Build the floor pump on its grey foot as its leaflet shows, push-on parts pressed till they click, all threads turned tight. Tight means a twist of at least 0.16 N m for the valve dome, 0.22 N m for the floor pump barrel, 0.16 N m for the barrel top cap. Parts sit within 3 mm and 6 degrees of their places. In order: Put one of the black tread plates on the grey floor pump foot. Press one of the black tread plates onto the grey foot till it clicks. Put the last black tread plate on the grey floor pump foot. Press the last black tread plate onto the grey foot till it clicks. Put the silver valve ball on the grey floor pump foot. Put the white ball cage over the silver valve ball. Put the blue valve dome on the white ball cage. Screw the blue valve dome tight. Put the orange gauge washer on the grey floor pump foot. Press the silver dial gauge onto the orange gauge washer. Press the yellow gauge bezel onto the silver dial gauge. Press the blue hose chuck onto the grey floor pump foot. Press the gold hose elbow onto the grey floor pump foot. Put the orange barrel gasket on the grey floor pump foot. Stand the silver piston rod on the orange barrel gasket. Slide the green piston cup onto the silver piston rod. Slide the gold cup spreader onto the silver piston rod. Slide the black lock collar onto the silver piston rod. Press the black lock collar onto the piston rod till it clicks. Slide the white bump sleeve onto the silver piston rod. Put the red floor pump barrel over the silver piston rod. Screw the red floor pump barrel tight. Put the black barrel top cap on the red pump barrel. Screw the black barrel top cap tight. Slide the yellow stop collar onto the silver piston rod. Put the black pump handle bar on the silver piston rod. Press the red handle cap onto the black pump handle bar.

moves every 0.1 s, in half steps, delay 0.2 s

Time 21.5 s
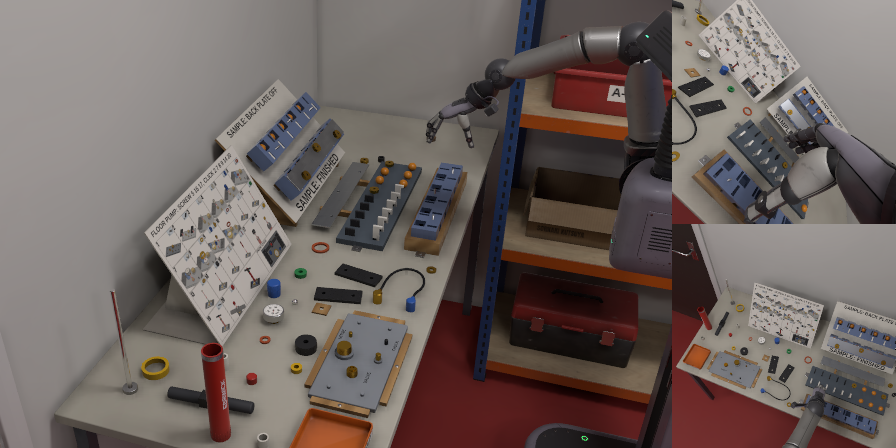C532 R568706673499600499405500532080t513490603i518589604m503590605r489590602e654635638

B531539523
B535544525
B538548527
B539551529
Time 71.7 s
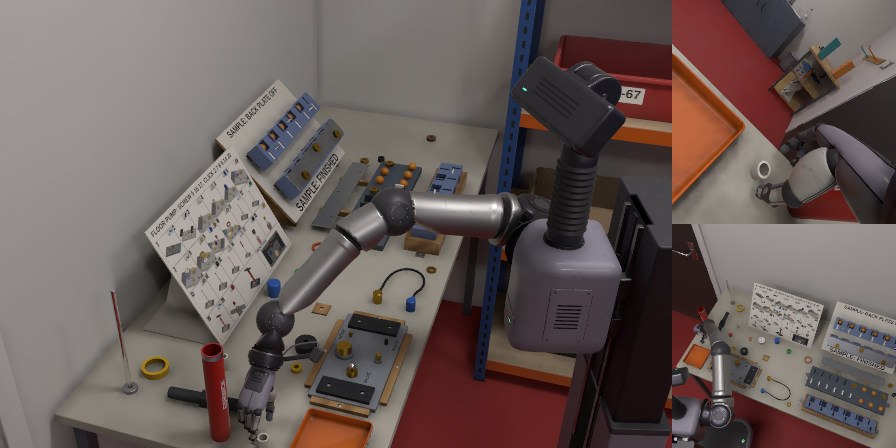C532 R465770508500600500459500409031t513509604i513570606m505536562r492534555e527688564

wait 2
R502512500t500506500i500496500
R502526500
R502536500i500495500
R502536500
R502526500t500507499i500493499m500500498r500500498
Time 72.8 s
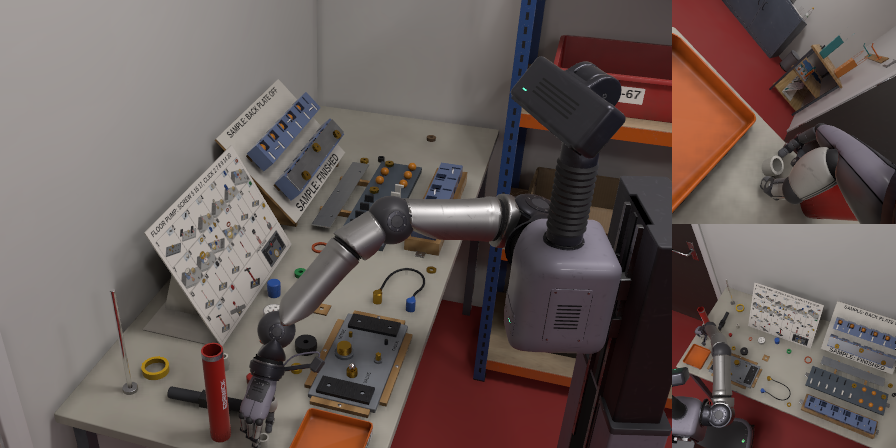C532 R465776508500600500459500409018t513518604i513561605m505536561r492534554e526693564

Rt500504500i500496500
Rt500505500
Rt500505500i500495500
Rt500504500i500495500
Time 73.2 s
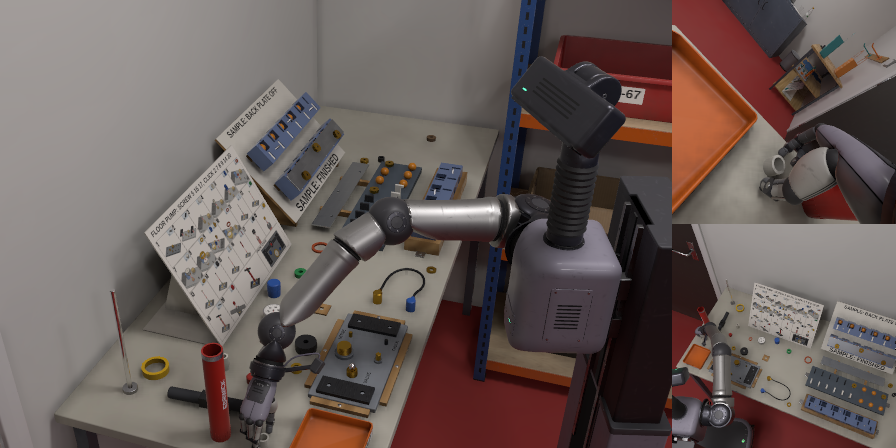C532 R465777508500600500459500409019t513517604i513562605m505536562r492534556e526694564

Rt500504500i500495500
Rt500504500i500495500
Rt500504500i500495500
Rt500499500i500498500
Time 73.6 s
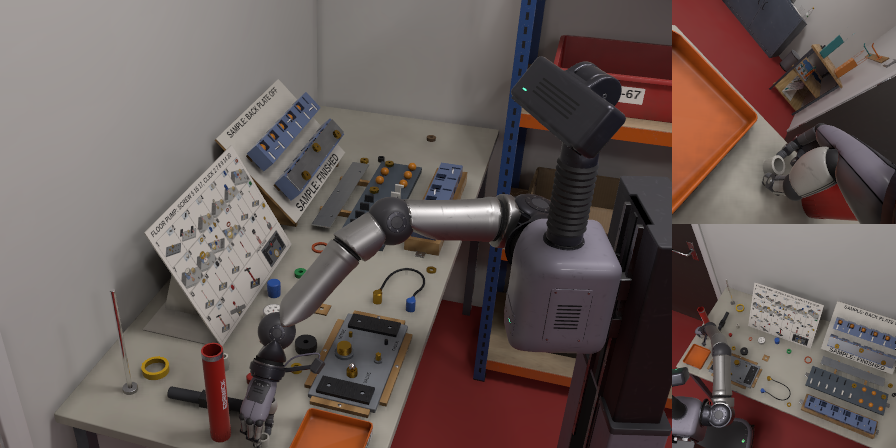C532 R465777508500600500459500409011t513522604i513556606m505536562r492534556e526694564

Rt500504499i500495499r500500499
Rt500508498i501491497m500500497r500500497
Ri501492497
R502492500t500510498i501491498m500500497
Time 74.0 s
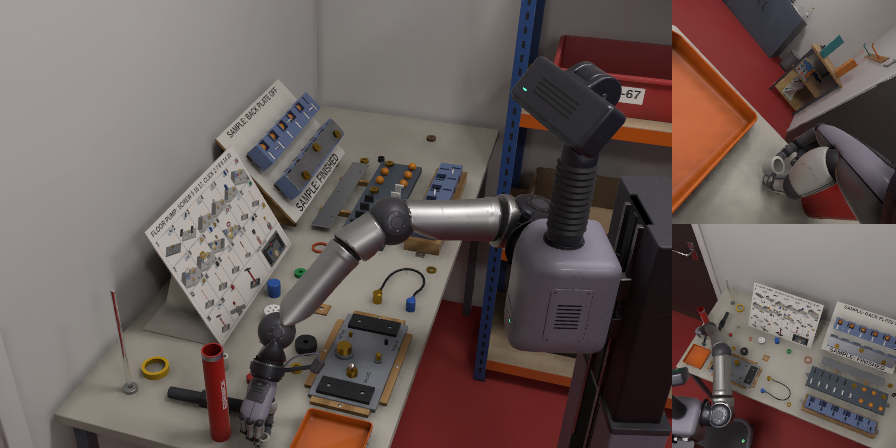C532 R465777508500600500459500409009t513523604i513554606m505536562r492534555e526693564

R502486500i501492498m500500497r500500498
R502474500r500500498
R502466498m500500497r500500498
R502456498
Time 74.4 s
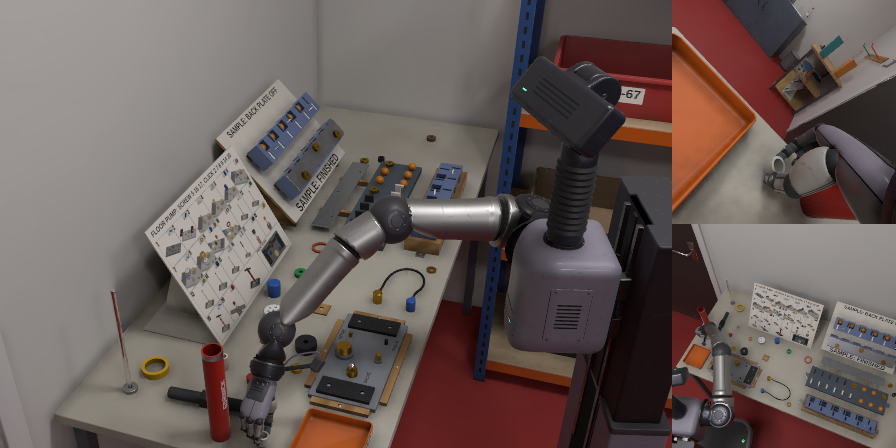C532 R465776508500600500459500409008t513524604i513553606m505537559r492534552e526693564

R502454498m500500497r500500498
R502462500
R502476500
Rm500501498r500501498
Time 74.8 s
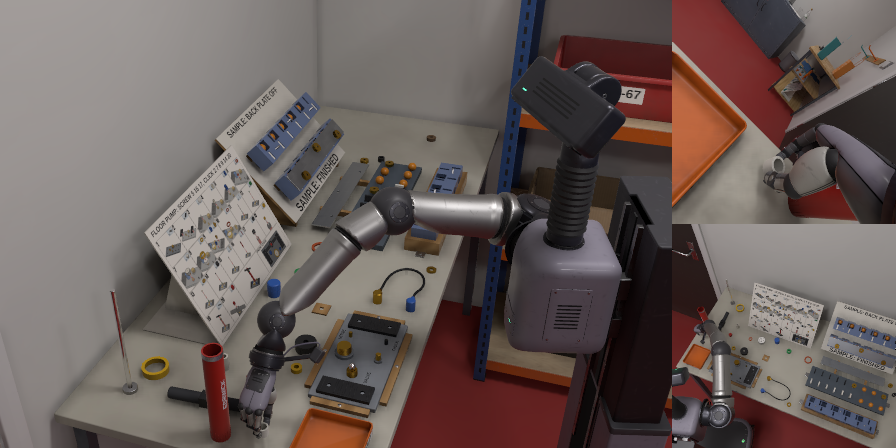C532 R465769508500600500459500409008t513524605i513553606m505537555r492534550e527688564

hold
hold
hold
R519494517500490500500r500501499
R538492536500480500500
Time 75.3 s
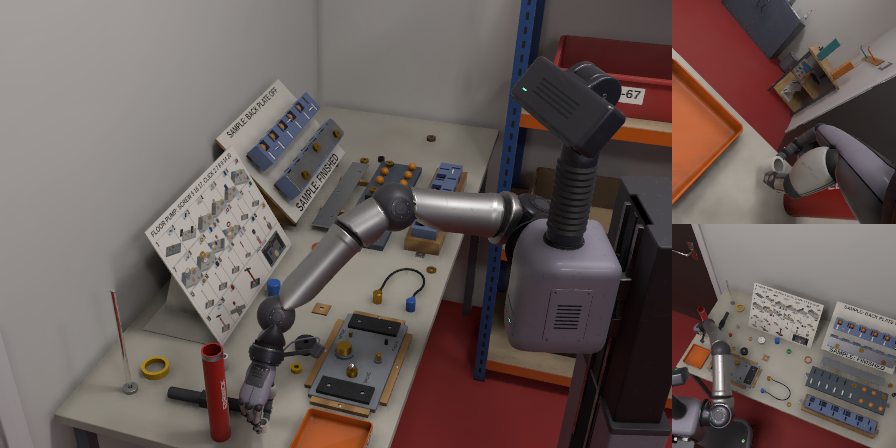C532 R465767508500600500459500409009t513524605i513553606m505538553r492535548e527686564

R561486559500468500500e508458569
R578484576500460500500
R589482585500454500500
R595480591500450498500
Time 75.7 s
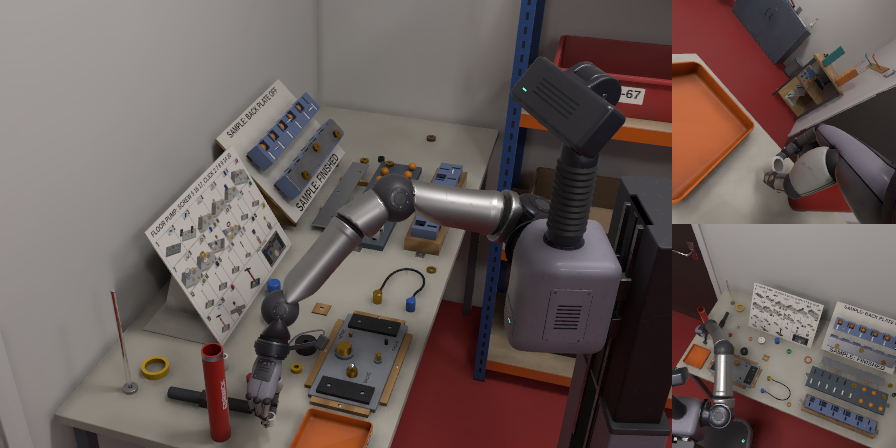C532 R470767513500600500467500406009t513524605i513553606m505538553r492536547e527683570

R599480592500450498500
R599480594500448498500
R599480596500448498500
R599480596500448498500
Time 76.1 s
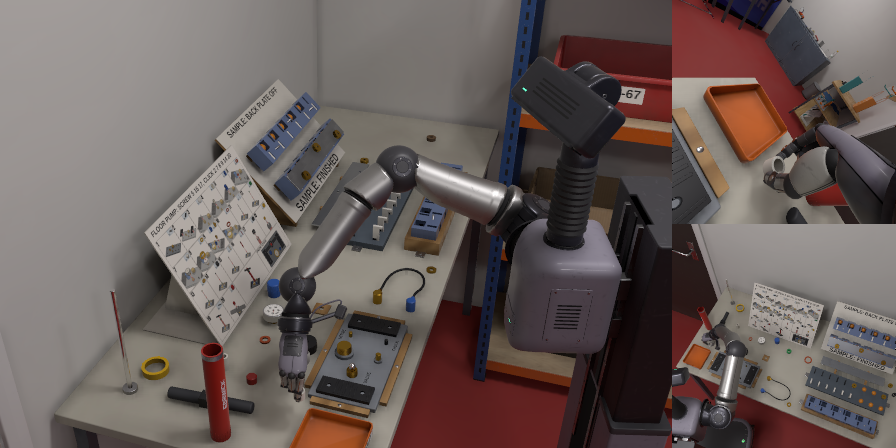C532 R484764527500600500492500400009t513524605i513553606m505538553r492536547e531676586

R597482594500450498500
R589488585500452498500
R569508564502464498500
R544528540502478498500
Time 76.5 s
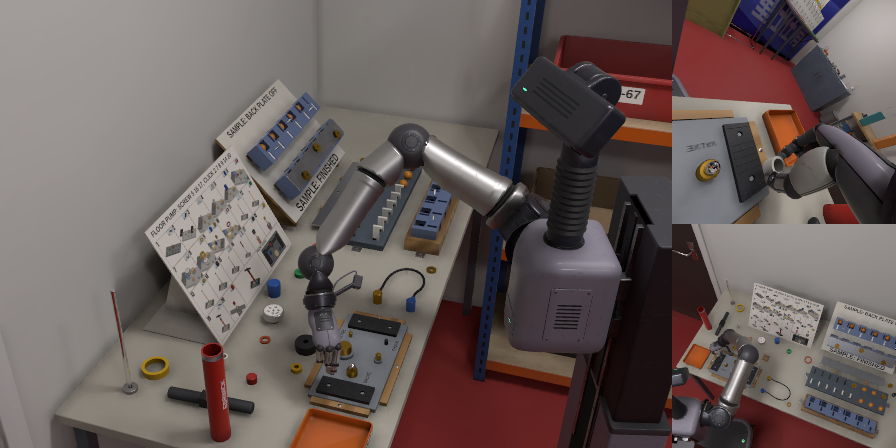C532 R499761542500600500520500402009t513524605i513553606m505538553r492536547e538672600

R521530519502488498500
R510522509
R504510502
hold
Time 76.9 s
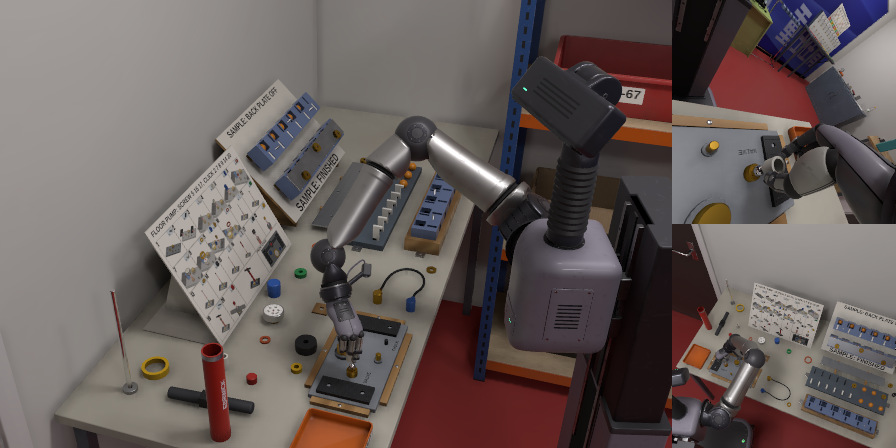C532 R507763550500600500534500406009t513524605i513553606m505538553r492536547e541672606

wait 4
R500498496
hold
hold
hold
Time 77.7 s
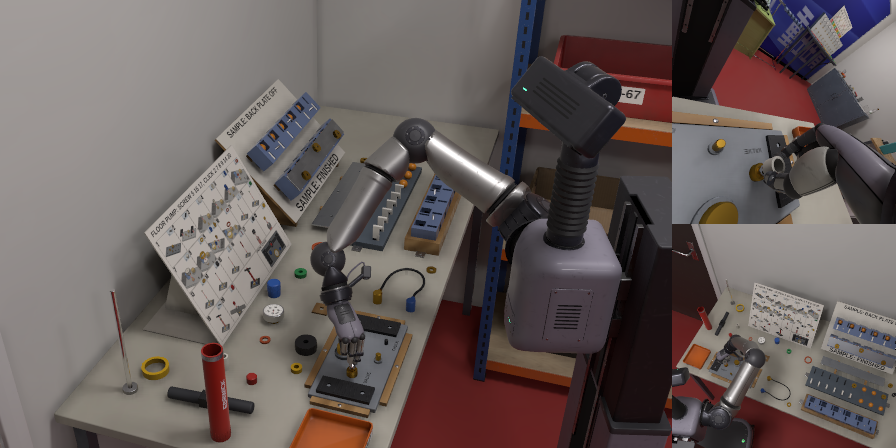C532 R508765551501600501536500407009t513524605i513553606m505538553r492536547e540673606

hold
R500500498
R500504498
R500512498498500500500
R500520498
R502526498
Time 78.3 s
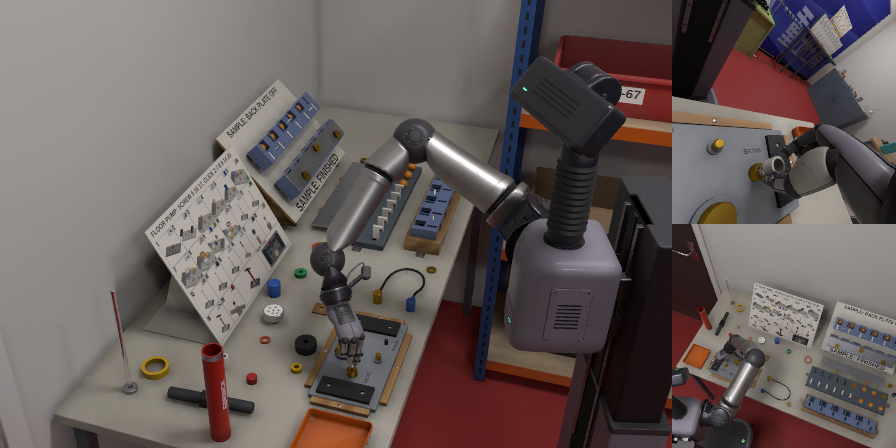C532 R508765551501600501536500407009t513524605i513553606m505538553r492536547e540673606

R500526498
R500520498
hold
R502506498
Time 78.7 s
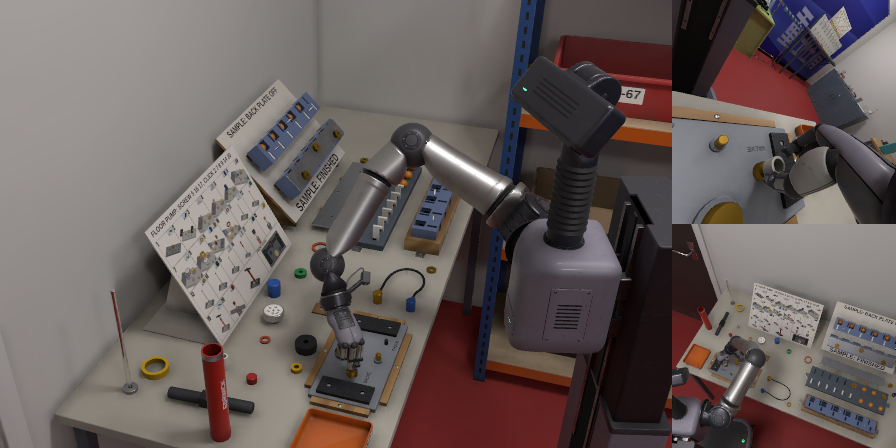C532 R508769551501600500536499407009t513524605i513553606m505538553r492536547e539676606

R502502498
hold
hold
Rt501504499i501496499
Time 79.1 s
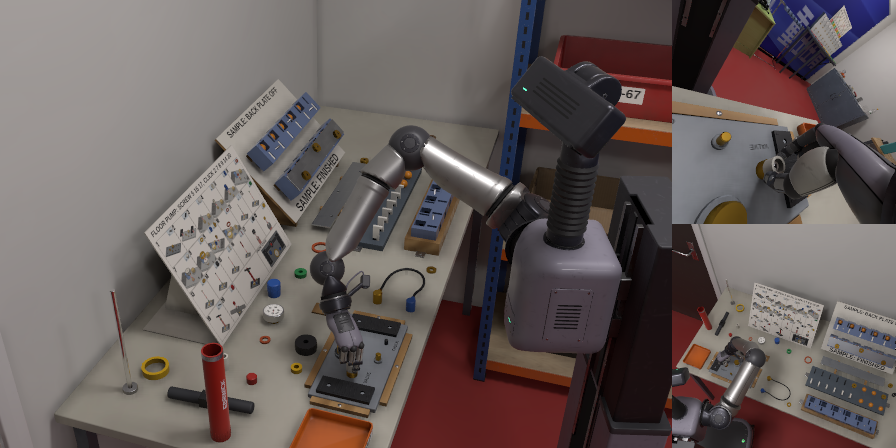C532 R508770551501600500536499407009t513524605i513553606m505538553r492536547e538677606

Rt501500500i500500501
Rt500498500i500501500
Rt500497500i500502500
Rt500496500i500504499
Rt500493500i500508500m500499502r500499502
Ri500508500m500499506r500499504
